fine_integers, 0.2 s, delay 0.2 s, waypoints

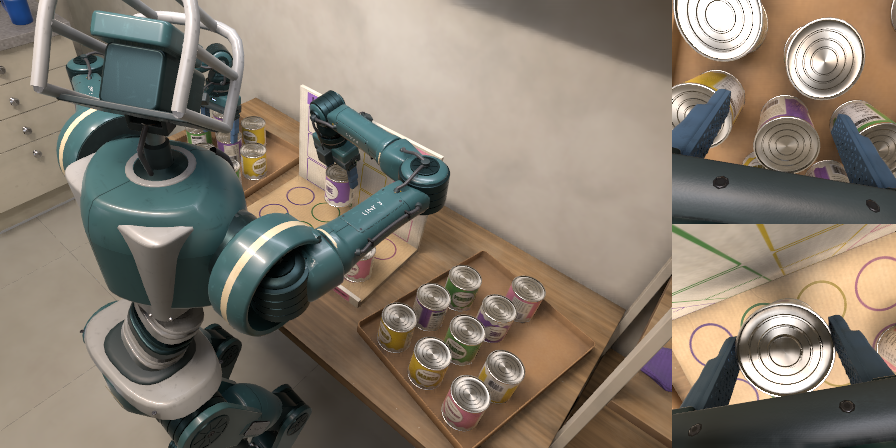R 491 11 170, 27 -5 -96, -13 -99 2, 73. L 428 400 130, -12 -3 -99, -18 98 0, 87. Base. Camera -258 -561 914, 57 44 -70, 66 -75 7
49088,1103,17034,30716,-2048,4258,7334,42797,40017,12981,2729,-30023,235,8711,0,0,0

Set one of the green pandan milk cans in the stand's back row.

49820,11989,14438,30894,-1074,4409,6367,43567,50016,12375,6590,-29261,386,8711,-24,-18,-4
